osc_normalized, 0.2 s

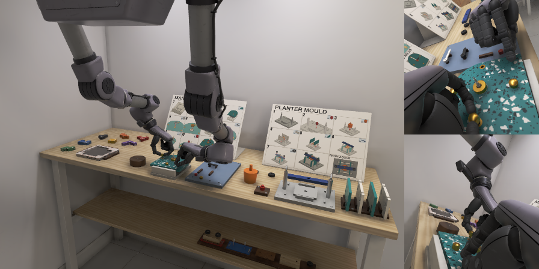R 384 20 64, 0 65 -76, 42 69 59, 0, tips 13 39 124, 20 48 125, 5 43 72, -11 40 64, -27 38 57. L 445 128 53, -15 -3 -99, -46 89 4, 3, tips 16 -33 109, 22 -57 109, 5 -44 67, -12 -42 59, -27 -39 54. Base. Camera -585 -497 511, 88 37 -28, 40 -92 2

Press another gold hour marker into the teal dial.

[0.000, 0.000, 0.000, 0.000, 0.000, 0.000, 1.00, 0.000, 0.000, 0.000, 0.000, 0.000, 0.000, 0.000, 0.000, 0.000, 0.000, 0.000, 0.000, 0.000, 0.000, 0.000, 0.000, 0.000, 0.000, 0.000, 0.000, 0.000, 1.00, 0.000, 0.000, 0.000, 0.000, 0.000, 0.000, 0.000, 0.000, 0.000, 0.000, 0.000, 0.000, 0.000, 0.000, 0.000, 0.000, 0.000, 0.000]
